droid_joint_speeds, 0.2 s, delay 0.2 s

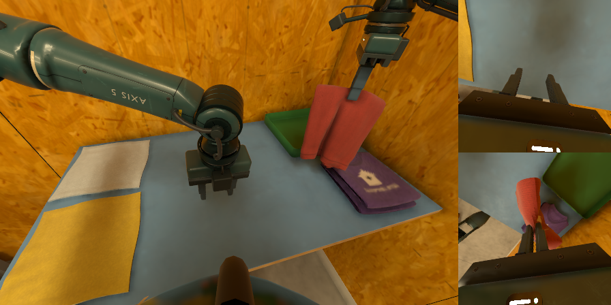R joints 116 40 -96 70 -75 107 -35, 529 -281 1080, 0 0 -100, 91 -41 0, 6. L joints 118 18 -108 116 -77 76 -73, 360 35 922, 12 8 -99, 25 -97 -5, 49. Torso joints 310. Base. Camera 114 2 1247, 76 2 -65, 2 -100 0

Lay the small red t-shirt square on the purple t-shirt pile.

[-0.07, -0.02, 0.01, -0.45, -0.18, -0.03, -1.06, 0.95, 0.00, 0.00, 0.00, 0.00, 0.00, 0.00, 0.00, 0.55, 0.000, 0.000, 0.000, 0.00]
